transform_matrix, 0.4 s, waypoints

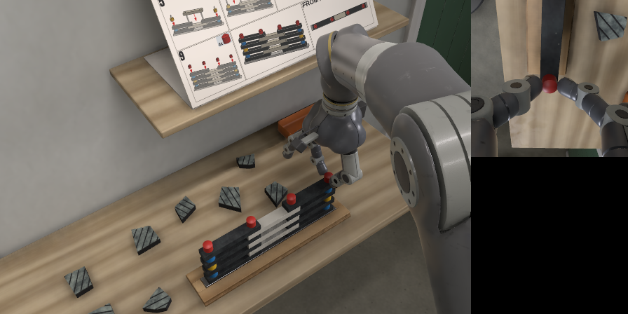R 668 -2 136, 2 1 -100, 92 40 2, 15, tips 0 -20 175, 30 95 176, 0 19 178, -30 96 176. Base. Camera 64 249 847, 69 -7 -72, -17 -98 -6
matrix: -0.401 0.916 0.024 0.668 0.916 0.401 0.007 -0.002 -0.003 0.025 -1.000 0.136; gripper: 0.015; thumb: 0.000 -0.020 0.175; index: 0.030 0.095 0.176; middle: 0.000 0.019 0.178; ring: -0.030 0.096 0.176
base: 0.000 0.000 0.000

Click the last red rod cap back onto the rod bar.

matrix: -0.402 0.915 0.017 0.668 0.915 0.402 0.012 -0.002 0.004 0.021 -1.000 0.159; gripper: 0.057; thumb: 0.000 -0.044 0.175; index: 0.030 0.115 0.165; middle: 0.000 0.041 0.178; ring: -0.030 0.114 0.166
base: -0.001 0.000 0.000
